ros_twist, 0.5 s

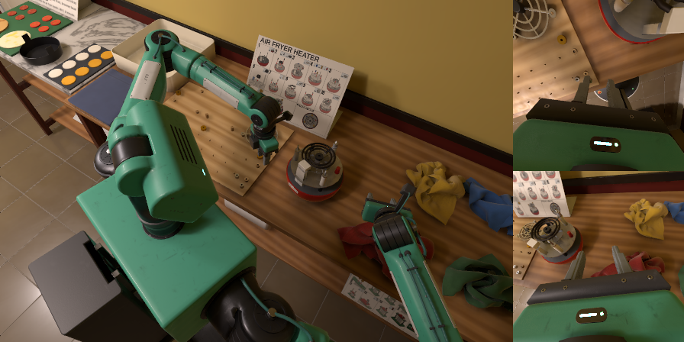R 567 -216 1101, 69 42 -59, 52 -85 0, 52. L 469 161 1019, 0 -1 -100, -29 -96 1, 32. Base. Camera -10 -323 1887, 40 43 -81, 74 -67 1

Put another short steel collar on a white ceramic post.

right_twist: {linear: {x: 0.000, y: 0.001, z: 0.000}, angular: {x: 0.00, y: 0.00, z: 0.00}}
right_gripper: {position: 0.052}
left_twist: {linear: {x: -0.119, y: 0.068, z: -0.162}, angular: {x: 0.01, y: -0.01, z: -0.27}}
left_gripper: {position: 0.032}
cmd_vel: {linear: {x: 0.000, y: 0.000}, angular: {z: 0.000}}
